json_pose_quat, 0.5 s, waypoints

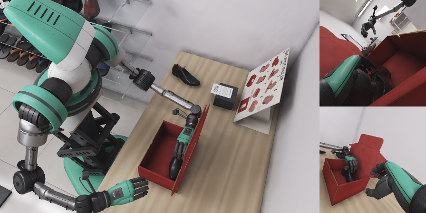R 468 -253 973, 26 58 -77, 68 46 57, 45, tips 14 17 125, 21 77 125, 4 77 126, -13 77 122, -27 79 109. L 560 -3 848, 10 -55 -83, 10 83 -54, 43, tips 15 -17 124, 21 -76 125, 4 -74 126, -12 -72 122, -27 -75 109. Base. Camera 685 -552 1952, -24 56 -80, 92 40 1
{"right": {"position": [0.468, -0.253, 0.973], "rotation": [0.007, -0.396, -0.854, -0.337], "gripper": 0.045, "thumb": [0.014, 0.017, 0.125], "index": [0.021, 0.077, 0.125], "middle": [0.004, 0.077, 0.126], "ring": [-0.013, 0.077, 0.122], "little": [-0.027, 0.079, 0.109]}, "left": {"position": [0.560, -0.003, 0.848], "rotation": [0.061, 0.032, 0.956, -0.286], "gripper": 0.043, "thumb": [0.015, -0.017, 0.124], "index": [0.021, -0.076, 0.125], "middle": [0.004, -0.074, 0.126], "ring": [-0.012, -0.072, 0.122], "little": [-0.027, -0.075, 0.109]}, "base": [0.000, 0.000, 0.000]}

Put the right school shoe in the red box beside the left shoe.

{"right": {"position": [0.468, -0.253, 0.974], "thumb": [0.015, 0.017, 0.125], "index": [0.021, 0.076, 0.125], "ring": [-0.013, 0.078, 0.122]}, "left": {"position": [0.560, 0.026, 0.950], "rotation": [0.059, 0.027, 0.956, -0.286], "gripper": 0.040, "thumb": [0.015, -0.020, 0.124], "index": [0.021, -0.075, 0.126], "middle": [0.004, -0.075, 0.126], "ring": [-0.012, -0.075, 0.122], "little": [-0.027, -0.077, 0.109]}}
